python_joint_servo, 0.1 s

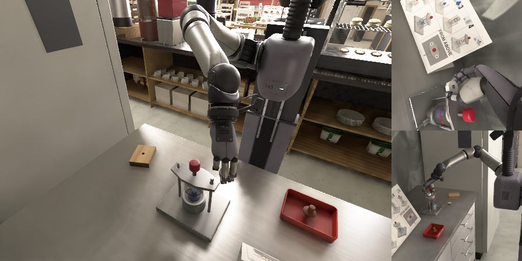R joints 123 26 53 87 104 39 -149, 592 -14 174, 0 1 -100, 89 46 0, 21, tips 12 22 104, 20 56 105, 5 56 105, -8 36 46. Torso joints 781. Base. Camera 888 68 510, -71 -38 -59, -48 87 2
arm.servo_j([2.151, 0.445, 0.918, 1.524, 1.809, 0.675, -2.604])
arm.gripper.move(0.021)
arm.move_thumb(0.012, 0.022, 0.104)
arm.move_index(0.020, 0.056, 0.105)
arm.move_middle(0.005, 0.056, 0.105)
arm.move_ring(-0.008, 0.036, 0.046)
torso.move(0.781)
base.move(0.000, 0.000, 0.000)

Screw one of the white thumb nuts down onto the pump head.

arm.servo_j([2.109, 0.490, 0.961, 1.448, 1.871, 0.714, -2.781])
arm.gripper.move(0.007)
arm.move_thumb(0.014, 0.036, 0.101)
arm.move_index(0.019, 0.049, 0.103)
arm.move_middle(0.005, 0.050, 0.103)
